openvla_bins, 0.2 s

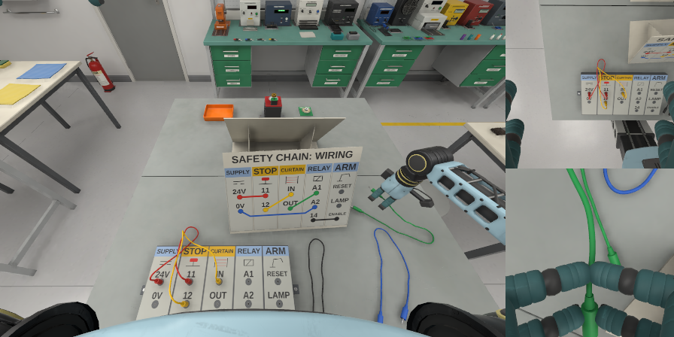R 442 109 652, 0 58 81, -83 45 -32, 0, tips 19 -6 109, 19 7 109, -19 11 108, -19 -11 109. L -271 -238 249, 0 61 80, 100 0 0, 112, tips 19 66 131, 19 -66 131, -19 -66 131, -19 66 131. Base. Head 0 53. Camera 1523, 0 -61 -80

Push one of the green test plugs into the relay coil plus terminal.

129 119 112 130 158 168 1 128 128 128 128 128 128 128 127 127 128 128 128 128 128 128 128 128 128 255 128 128 128 128 128 128 128 128 128 128 128 128 128 128 128 128 128
